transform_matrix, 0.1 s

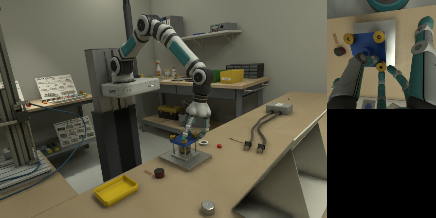R 650 -83 117, -13 -11 -98, 88 44 -17, 30, tips 0 -23 147, 109 -36 133, 14 19 147, -13 19 147, -109 -36 132. Camera 1165 -801 465, -68 70 -25, 73 68 -8
matrix: -0.456 0.880 -0.134 0.650 0.889 0.445 -0.110 -0.083 -0.037 -0.169 -0.985 0.117; gripper: 0.030; thumb: 0.000 -0.023 0.147; index: 0.109 -0.036 0.133; middle: 0.014 0.019 0.147; ring: -0.013 0.019 0.147; little: -0.109 -0.036 0.132

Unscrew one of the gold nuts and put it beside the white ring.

matrix: -0.035 0.991 -0.132 0.649 0.994 0.021 -0.107 -0.083 -0.103 -0.135 -0.986 0.117; index: 0.113 -0.037 0.130; little: -0.112 -0.037 0.129
